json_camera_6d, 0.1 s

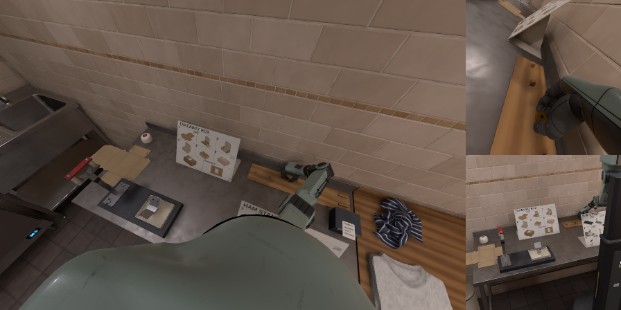R 346 147 995, -3 57 82, -69 -60 40, 20, tips 20 33 149, 31 71 150, 8 73 151, -13 49 80. Base. Head 24 53. Camera 913, 0 -60 -80
{"arm": {"position": [0.346, 0.147, 0.995], "rotation": [-0.723, 0.553, -0.413, -0.690, -0.605, 0.398], "gripper": 0.020, "thumb": [0.020, 0.033, 0.149], "index": [0.031, 0.071, 0.150], "middle": [0.008, 0.073, 0.151], "ring": [-0.013, 0.049, 0.080]}, "base": [0.000, 0.000, 0.000], "head": [0.418, 0.925]}

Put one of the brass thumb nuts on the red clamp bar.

{"arm": {"position": [0.346, 0.147, 0.995], "rotation": [-0.723, 0.553, -0.413, -0.690, -0.606, 0.397], "gripper": 0.003, "thumb": [0.021, 0.052, 0.144], "index": [0.029, 0.063, 0.147], "middle": [0.008, 0.067, 0.147], "ring": [-0.013, 0.048, 0.076]}, "base": [0.000, 0.000, 0.000], "head": [0.418, 0.925]}
